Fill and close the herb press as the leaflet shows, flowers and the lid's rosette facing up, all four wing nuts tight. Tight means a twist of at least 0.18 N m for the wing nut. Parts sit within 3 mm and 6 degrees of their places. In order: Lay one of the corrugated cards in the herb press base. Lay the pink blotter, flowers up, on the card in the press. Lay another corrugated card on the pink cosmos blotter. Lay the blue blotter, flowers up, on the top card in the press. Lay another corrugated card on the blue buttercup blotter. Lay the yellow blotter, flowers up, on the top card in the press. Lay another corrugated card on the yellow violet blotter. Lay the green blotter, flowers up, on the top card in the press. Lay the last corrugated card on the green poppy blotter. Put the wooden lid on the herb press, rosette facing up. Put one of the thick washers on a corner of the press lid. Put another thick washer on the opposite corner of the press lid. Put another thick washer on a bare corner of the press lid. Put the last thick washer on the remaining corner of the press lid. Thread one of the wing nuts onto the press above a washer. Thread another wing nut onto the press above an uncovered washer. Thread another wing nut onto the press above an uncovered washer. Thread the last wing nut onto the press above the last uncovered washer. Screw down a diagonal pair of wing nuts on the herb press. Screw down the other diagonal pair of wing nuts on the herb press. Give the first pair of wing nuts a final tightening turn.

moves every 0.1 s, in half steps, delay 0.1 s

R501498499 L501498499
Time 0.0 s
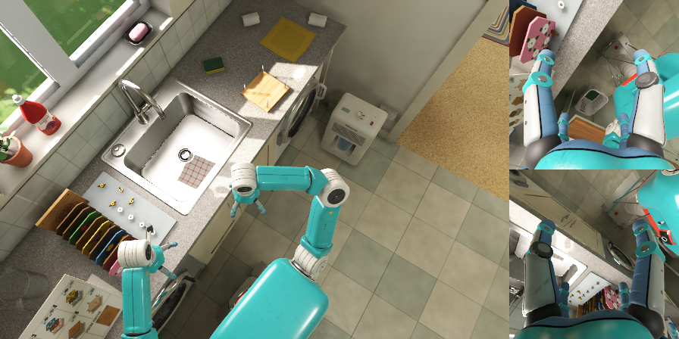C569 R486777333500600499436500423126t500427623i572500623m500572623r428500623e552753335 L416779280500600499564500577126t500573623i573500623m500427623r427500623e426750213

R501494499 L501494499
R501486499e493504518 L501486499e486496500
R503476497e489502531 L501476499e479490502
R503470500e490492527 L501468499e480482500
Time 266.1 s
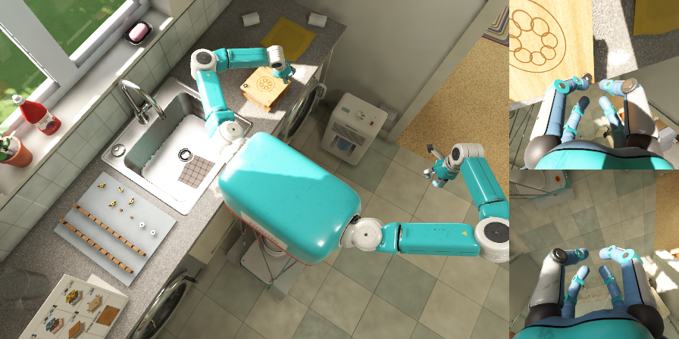C569 R658801361500600500599500489026t500480623i520500623m500520623r480500623e651727291 L524824492524594525488477597027t500520622i520500622m500480623r480500622e443761456

L482378501471470519500
L484384499471470519500m500499500
L485400497475476517500
L487426498482482511500
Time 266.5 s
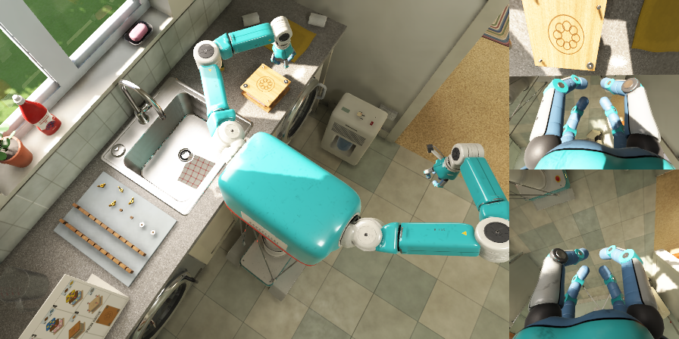C569 R658801361500600500599500489026t500480623i520500623m500520623r480500623e651727291 L520799492507599509469493595030t500522623i522500623m500479623r478500623e450750457

L492456499489488508500
L496480499
hold
hold
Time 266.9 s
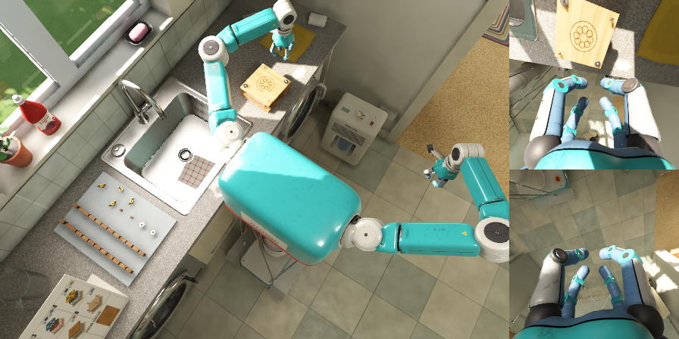C569 R658801361500600500599500489026t500480623i520500623m500520623r480500623e651727291 L519788492500600500461500592031t500522623i522500623m500478623r478500623e455746458

hold
hold
L498500498
L498500500
hold
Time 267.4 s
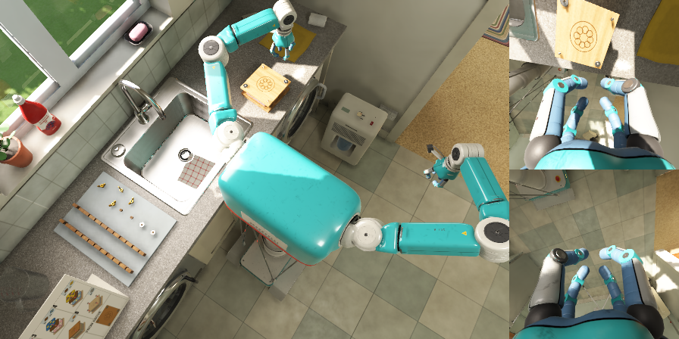C569 R658801361500600500599500489026t500480623i520500623m500520623r480500623e651727291 L519788492500600500461500592031t500522623i522500623m500478623r478500623e455746458

L500498498
hold
hold
B498500502
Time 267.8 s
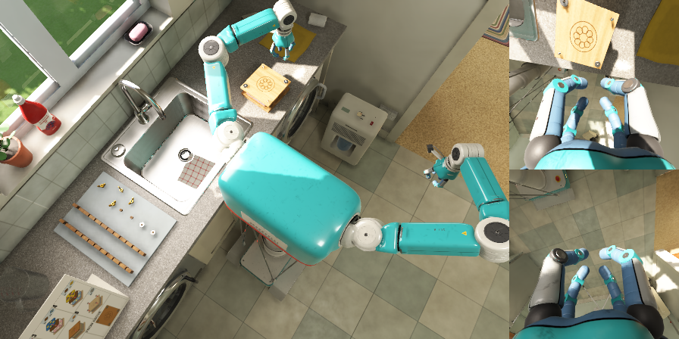C569 R658801361500600500599500489026t500480623i520500623m500520623r480500623e651727291 L519789492500600500461500592031t500522623i522500623m500478623r478500623e455747458

B492500508
B483500518
B473500528
R493494495 L493494493 B464500537
